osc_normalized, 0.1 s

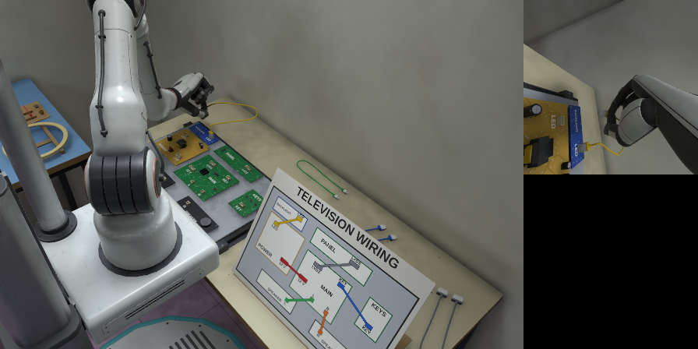R 527 450 109, 64 -12 -76, 54 78 33, 0, tips 24 61 155, 27 78 157, 9 64 89, -14 61 79, -31 59 72. Base. Camera -142 -636 967, 47 57 -67, 77 -64 0

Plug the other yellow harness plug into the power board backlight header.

[0.058, -0.011, -0.005, 0.121, 0.062, -0.136, 1.00, 0.007, 0.013, -0.006, 0.008, -0.013, -0.006, 0.000, 0.000, 0.000, 0.000, 0.000, 0.000, 0.000, 0.000, 0.000, 0.000, 0.000, 0.000]
